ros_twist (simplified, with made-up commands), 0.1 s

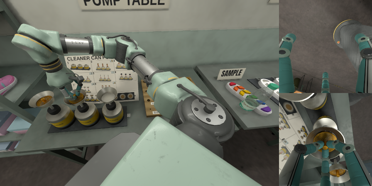R 510 -104 205, 0 0 -100, 7 100 0, 8, tips 0 -13 146, 11 5 146, -10 5 146. L 301 384 188, 0 0 -100, 33 -95 0, 142, tips 0 82 147, 71 -41 147, -71 -41 147. Base. Head -50 48. Camera 76 -59 567, 43 -52 -74, -77 -64 0

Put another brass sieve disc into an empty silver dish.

right_twist: {linear: {x: -0.001, y: -0.002, z: -0.021}, angular: {x: 0.00, y: 0.00, z: 0.00}}
right_gripper: {position: 0.000}
right_thumb: {thumb_x: 0.000, thumb_y: 0.000, thumb_z: 0.000}
right_index: {index_x: 0.000, index_y: 0.000, index_z: 0.000}
right_middle: {middle_x: 0.000, middle_y: 0.000, middle_z: 0.000}
left_twist: {linear: {x: 0.000, y: 0.000, z: 0.000}, angular: {x: 0.00, y: 0.00, z: 0.00}}
left_gripper: {position: 0.142}
left_thumb: {thumb_x: 0.000, thumb_y: 0.000, thumb_z: 0.000}
left_index: {index_x: 0.000, index_y: 0.000, index_z: 0.000}
left_middle: {middle_x: 0.000, middle_y: 0.000, middle_z: 0.000}
cmd_vel: {linear: {x: 0.000, y: 0.000}, angular: {z: 0.00}}
head: {pan: 0.00, tilt: 0.00}
